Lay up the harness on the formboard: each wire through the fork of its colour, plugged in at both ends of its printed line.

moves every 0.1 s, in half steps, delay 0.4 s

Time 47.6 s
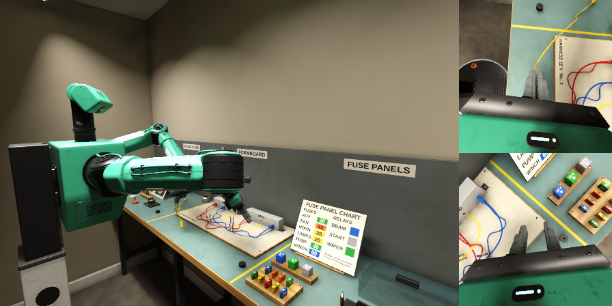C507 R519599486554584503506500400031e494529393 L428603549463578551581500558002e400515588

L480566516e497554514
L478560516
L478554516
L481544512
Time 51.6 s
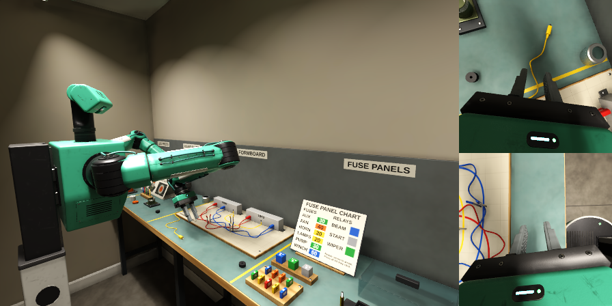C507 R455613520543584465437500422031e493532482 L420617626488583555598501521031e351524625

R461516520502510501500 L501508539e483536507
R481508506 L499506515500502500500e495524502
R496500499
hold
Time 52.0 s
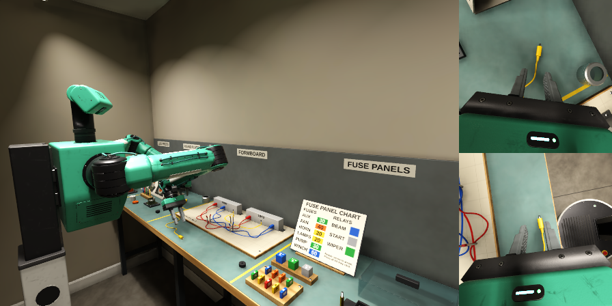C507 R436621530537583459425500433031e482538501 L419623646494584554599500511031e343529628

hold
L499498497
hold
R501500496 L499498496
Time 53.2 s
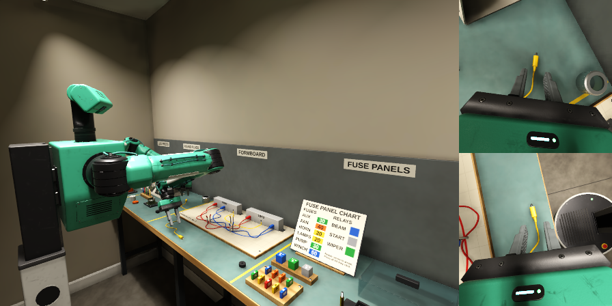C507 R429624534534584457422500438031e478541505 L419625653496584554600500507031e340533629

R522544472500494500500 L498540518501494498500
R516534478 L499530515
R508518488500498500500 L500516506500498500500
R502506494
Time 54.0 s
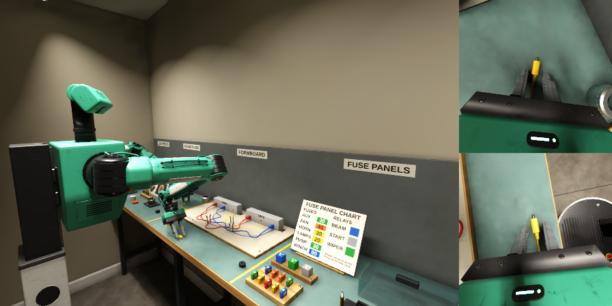C507 R436637527536584459425500434028e482547500 L419638659494584554599500512027e344541628

hold
hold
hold
hold
L500498500
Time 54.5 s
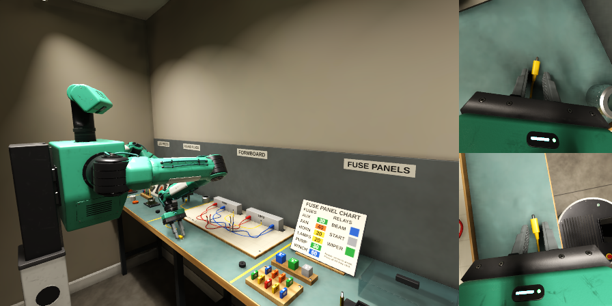C507 R436637527536584459425500434025e482547500 L419638659494584554599500512027e344541628

L499500504
L498502506
L498504506
L498504506
L500504506
R501498498 L499498497
L499496496
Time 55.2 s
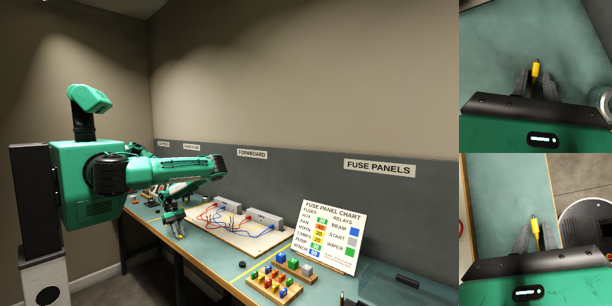C507 R436637527537584459425500433025e482547500 L419638660494584554599500512027e344541628

hold
hold
hold
hold
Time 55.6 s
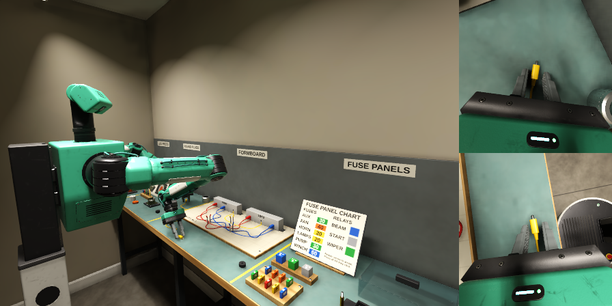C507 R436637527536584459425500433025e482547500 L419639661494584554599500512027e344542628

R499500497500500500475 L501498498500500500473
hold
hold
hold
hold
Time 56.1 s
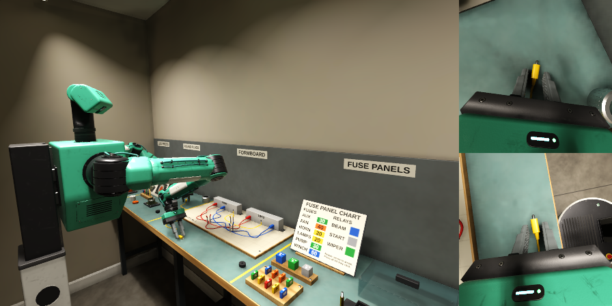C507 R436637527536584459425500434025e482547500 L419639661494584554599500512027e344542628

hold
R504476495502498501500 L499472496
R511448493502494501500 L499442496
R518420491502492501500 L502412494
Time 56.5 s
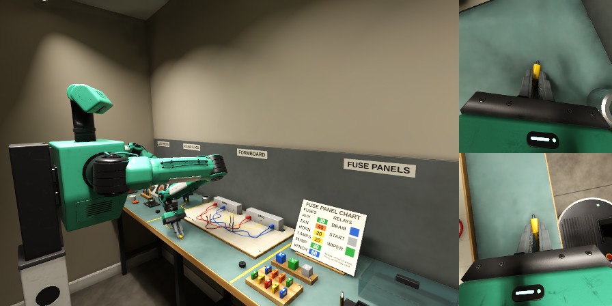C507 R436637527536583459425500434012e482547500 L419639661494584554599500512012e344542628

R523406489500490500500 L503398492502502501500
R541404485500488500500 L508394490
R561412477500486500500 L512406489
R580430471500484500500 L515428488
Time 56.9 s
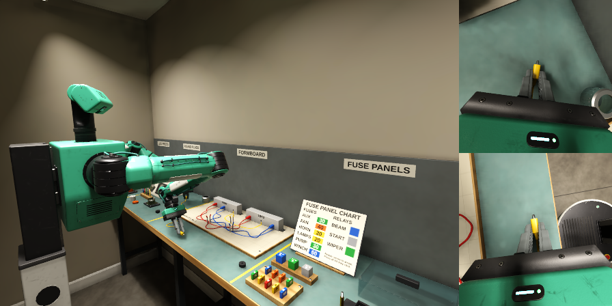C507 R437630527537584460427500431012e483544499 L419632661494584554599500512012e343539629

R594450467500484500500 L515448488500502500500
R601466465500484500500 L515464488
R604474464501482498500 L515470488
R604478464501482498500e525472403 L518476485e523486495
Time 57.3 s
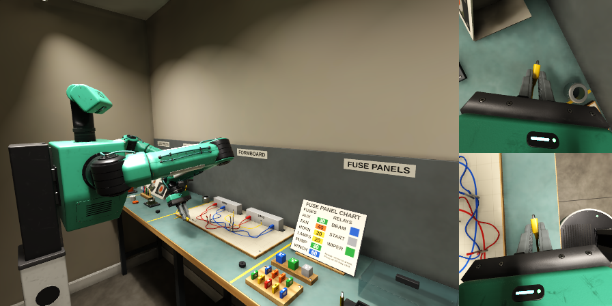C507 R445613524540584464433500426012e489529489 L421613660494584555599500511012e339529629

R605482465501484498500e520476405 L519480481500502500500
R606484469500484500500e515482408 L523484476
R607488472500482500500 L524490474
R608494476501482498500 L525494471500502500500
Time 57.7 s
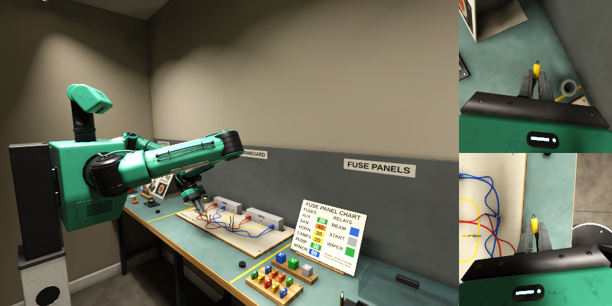C507 R470604516545584470444500417012e497520468 L425604657495584554600500510012e340525628

R611498479501484498500 L526498467
R610504481501486498500 L528504463
R609508485501486498500 L531508460
R608512489501484498500e504524459 L532510458500502500500
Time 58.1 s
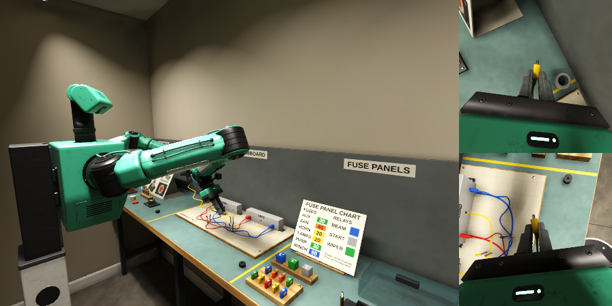C507 R490602511548584475453500412012e501516448 L429602653495584554600500509012e344523627

R609514491501486498500e505536461 L532512456
R609516491501486498500 L532516452
R608518493501486498500 L532520450
R608518495501486498500 L534518450500502500500
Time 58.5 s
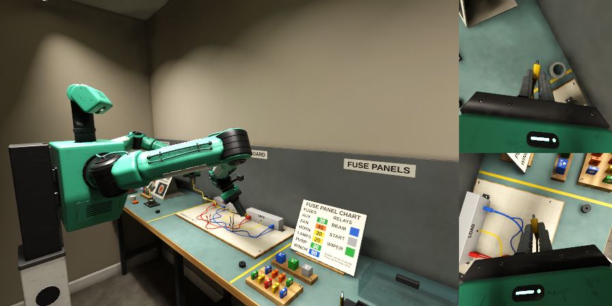C507 R517603507551584481465500406012e502518434 L437603645496584554600500508012e351524625

R604516494503486499500 L533516452
R589514495502488501500 L529514459
R568510498501492498500 L521512469
R535504502501494498500 L508506484
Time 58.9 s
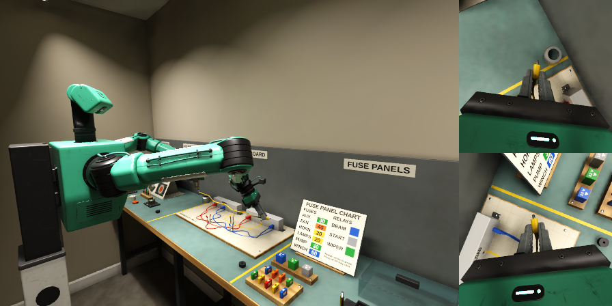C507 R540607505553584486474500403012e502524427 L444607635496584555600500507012e360526622

R510498501 L499500496
hold
L496498501
hold
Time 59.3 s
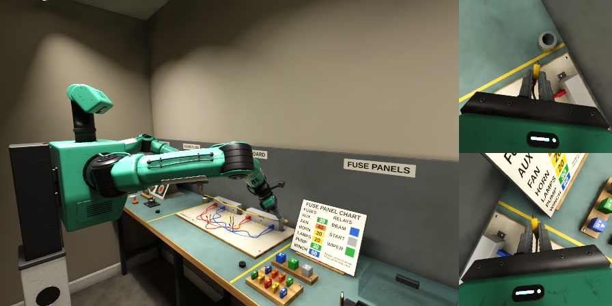C507 R558610504553584490482500402012e503527426 L450610627496584555600500507012e368528619

hold
R495498502
L495500502
R495496502
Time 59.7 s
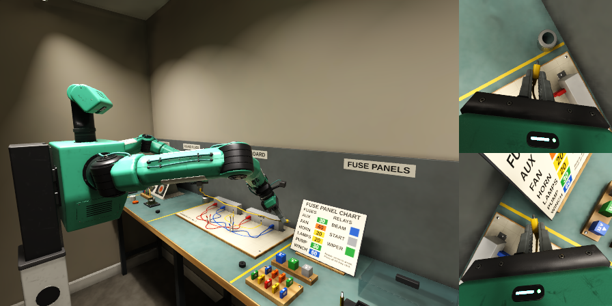C507 R559610505554584491482501402012e503528426 L450610627496584554600500507012e368529619

L495500502
hold
hold
hold
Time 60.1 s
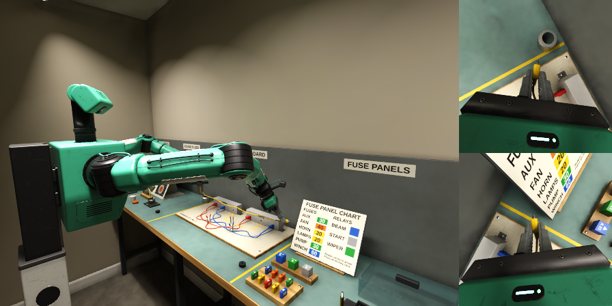C507 R559610505554584491482501402012e503528426 L450610627496584555600500507012e368529619

R489512494498502499500 L491512495
R485528488 L486530491
R486546491e503514516 L487552494
R493556495e505524523 L495564496500502500500
R495560502498496499500e505546517 L501570496500504500500
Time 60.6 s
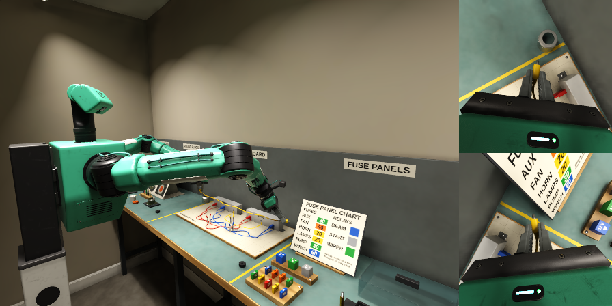C507 R558610505554584491482501402012e503528426 L450610627496584555600500507012e368529619

R492554510500490500500e504550512 L509562493501508498500
R486532523500482500500 L528536476501518498500
R479504535500472500500 L543504462500530500500
R472490543500466500500 L551488456500536500500
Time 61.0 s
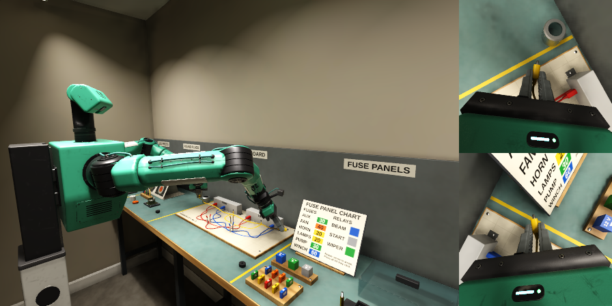C507 R557621504554584490482500402012e503531428 L448622626496584555600500506012e369534619

R472486545500464500500 L552486454501536498500
R473486546502464501500 L552488454500536500500
R473488546502464501500 L552490453500536500500
R472488543500464500500 L551490452498534499500
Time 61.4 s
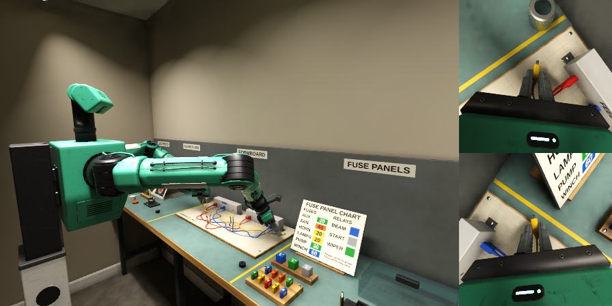C507 R554627509554584498497499400012e504537429 L456629620505584555599500490012e373539616

R470488545501464498500 L551490452498534499500e526496481
R470490543501466498500 L548490453500536500500e526494479
R468492542500466500500 L549492451501536498500
R469494540500464500500 L547496451501536498500
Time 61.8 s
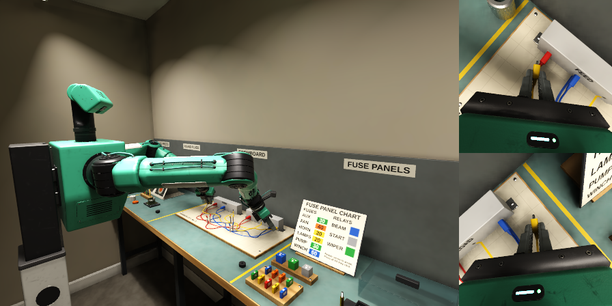C507 R548625519553584513524500403012e504536429 L467627610519584551593500464012e379538613

R469490540502466501500e501494515 L546490453500534500500
R471494534502470501500e500490517 L540494457500532500500
R475494529500474500500e500492517 L534494463501526498500
R483496517500484500500e500502511 L518496479500516500500
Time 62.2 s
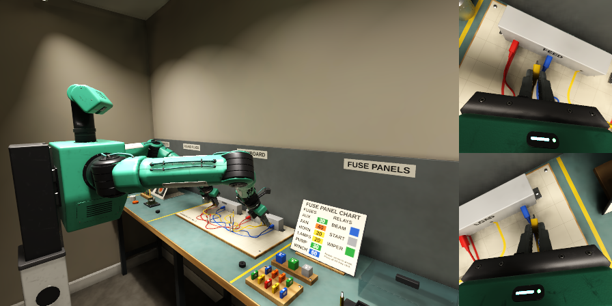C507 R543623528548584526548499412012e504535430 L478625600532584544581500441012e384536609

hold
L496498499498500499500
R498496499500500500500
hold
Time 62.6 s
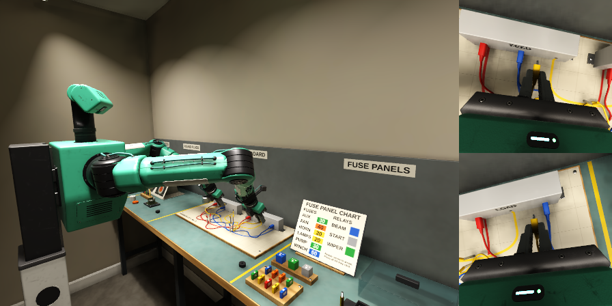C507 R538623534542584535564500423012e504533432 L486625592540584538568500427012e388537606

hold
R488510515 L509510493
R481522529 L520524484
R477532543 L529534478
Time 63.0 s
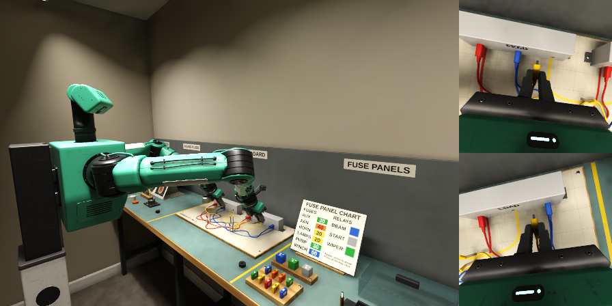C507 R537622535541584536566500425012e504533432 L487624591541584536566500425012e388536605

R476532545500498500500 L531536479
R482524538 L526526486
R495512528 L520514496
R504504520 L517502506
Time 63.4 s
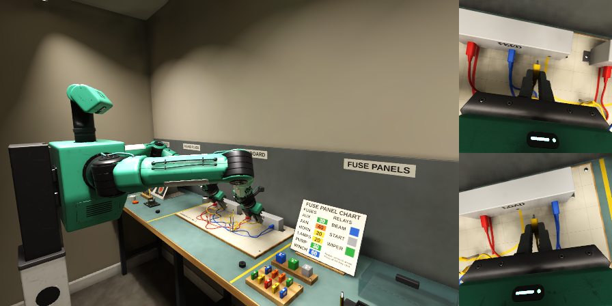C507 R535626539541584536566500425012e504535436 L490628589541584536566500425012e391539603

R511498517 L514498513
R514496515 L514498515
R516498516 L517498519
R519498517501500498500 L521498520
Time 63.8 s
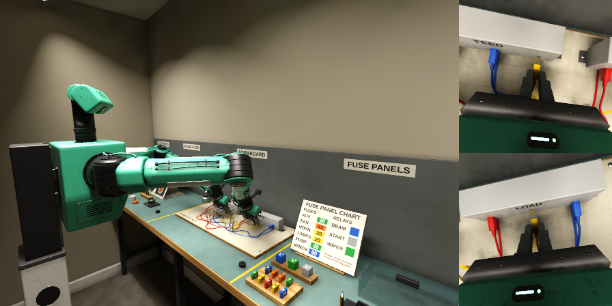C507 R533631547540584536567500425012e504538444 L496633587541584536566500425012e396544598

R521498518 L523498525
R519498517 L522498522
L515500518
hold
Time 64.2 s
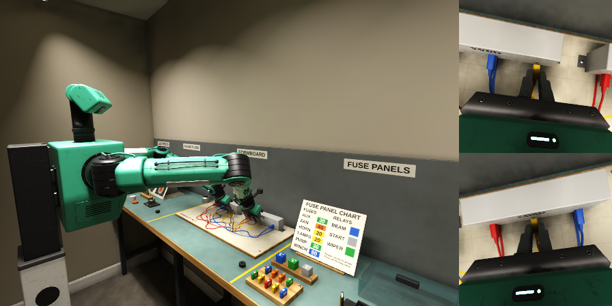C507 R535631549540585536567500426012e504539448 L498633589540585535566500425012e397546596

L516500516
R515500512 L514500515
R504500506 L506500506
R496500499 L498498499
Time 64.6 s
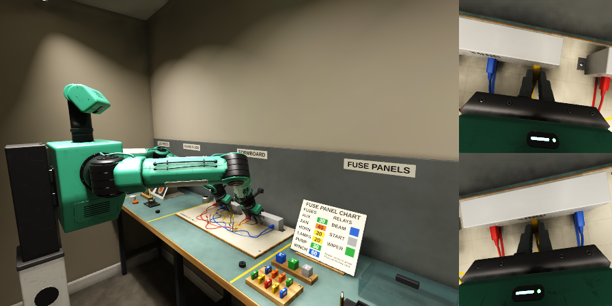C507 R536631550539585535567500426012e503539450 L499633590539585535566500425012e398547595

R494498498 L496498499
R494498500
hold
hold
L496496499500500500500 B500500500
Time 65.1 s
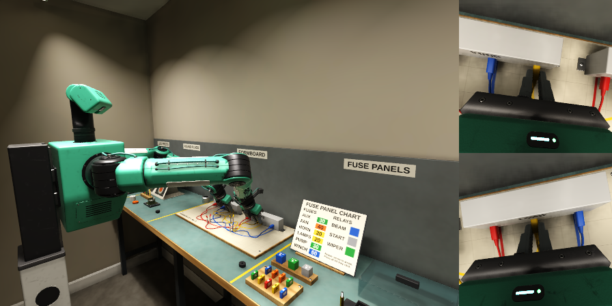C507 R536631550540584536567500425012e504539449 L499633590540584536566500425012e398546596

hold
hold
R496498501
R496498501500500500516 L496496499501500498516
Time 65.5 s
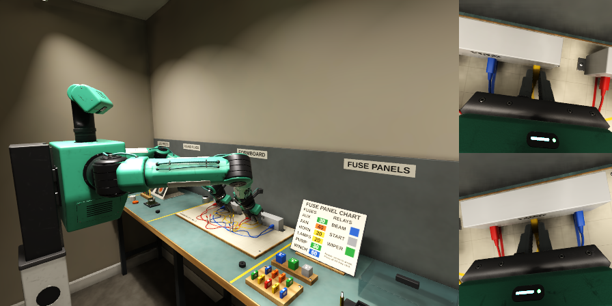C507 R536631550541584536567500425012e504539448 L499633590540584536566500425012e397546596

hold
hold
hold
R495490496 L494492498
R487472489 L488474492
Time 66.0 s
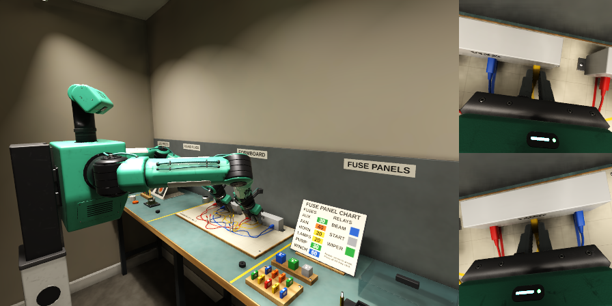C507 R536631550541584536566500425013e504539448 L499633589540584536567500425020e397545596

R477450479 L478452484500502500500
R469430468500500500503 L461432478
R463424455499498502507 L441422480500502500507
R461434442497496503500 L422432486499502502500
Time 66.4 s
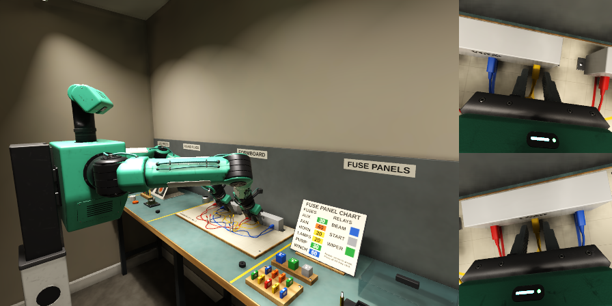C507 R535630550541584536567500425028e504539448 L499632589541584536567500425028e397545596

R462446432497496503505 L407444493497502503507
R462454427497496503500e491474429 L401454497496504505500
R462458426497496503506 L398456501496504505505
R463458424496498505500 L396458500496504505500
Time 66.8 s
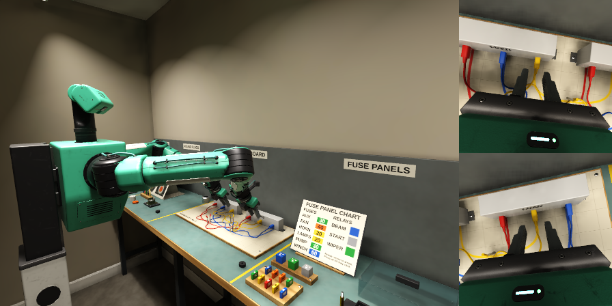C507 R530618543540584536567500426035e504532438 L492620585541584536566500424033e392535602

R464460422496498505505 L397458498497504503506
R463458424496496505500 L397458498499504504500
R463460424497496503506 L399458499498504506505
R463460424497496503500e470498422 L398458501496504505500e419464525
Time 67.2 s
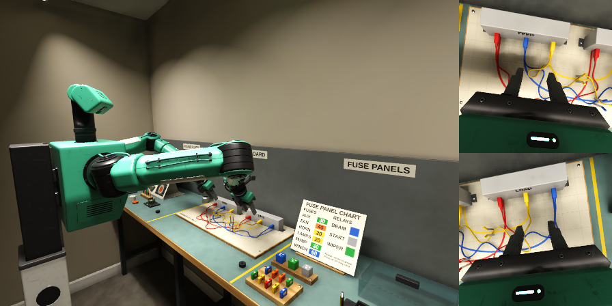C507 R522607528538586536569500428046e502526421 L472609584540585533563500423045e378524612

R465462431497496503503 L405460499496504505504
R469466443497496503500 L420466500
R478476459497498503500 L441478501499502504500
R490488480 L470490502
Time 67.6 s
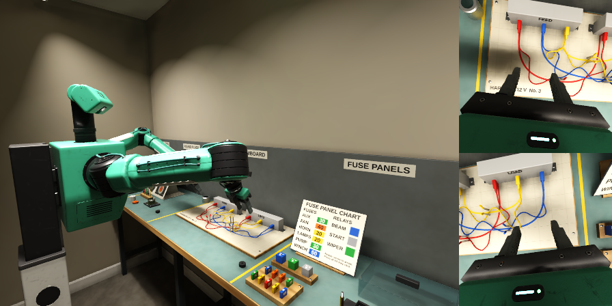C507 R515599511534587535571500430057e497525402 L451600584539587530561500421056e361517620

R498496495
hold
hold
hold
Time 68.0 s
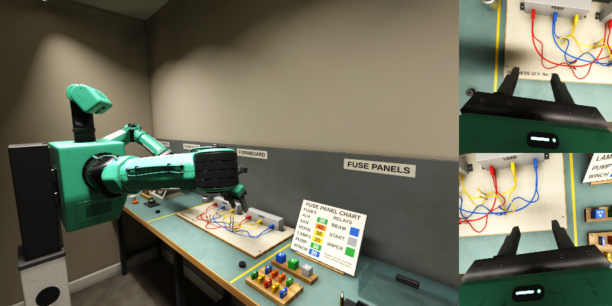C507 R509592498531589534573500431060e490527388 L434593583538588528559500419060e347511624

hold
hold
hold
hold
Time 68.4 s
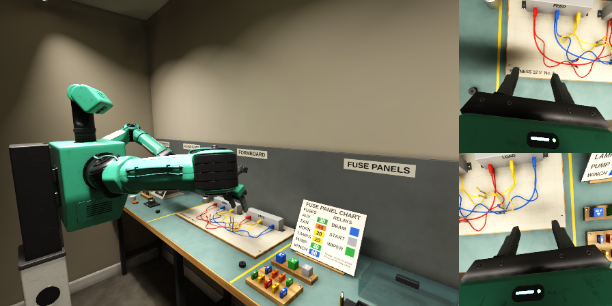C507 R509592498531589533573500431060e490527387 L434593584537589528559500419060e346511624

hold
hold
hold
hold
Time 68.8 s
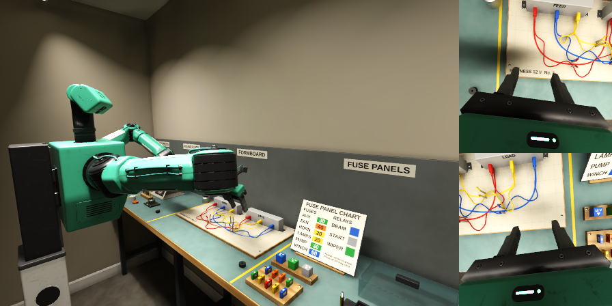C507 R509592498531589533573500431060e490527387 L433593583537589528559500419060e346511624

hold
hold
hold
hold
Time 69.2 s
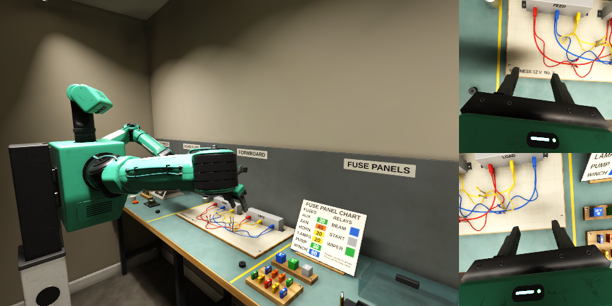C507 R509592498531589533573500431060e490527387 L433593583537589528559500419060e346511624

hold
hold
hold
hold
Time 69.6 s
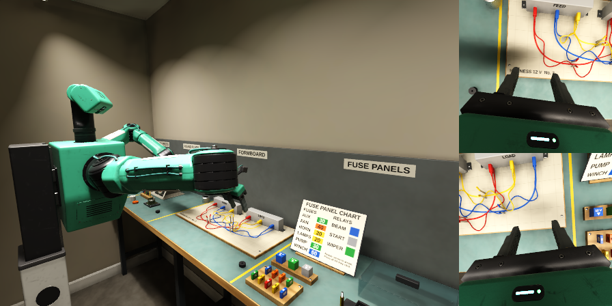C507 R509592498531589533573500431060e490527387 L433593583537589528559500419060e346511624

done
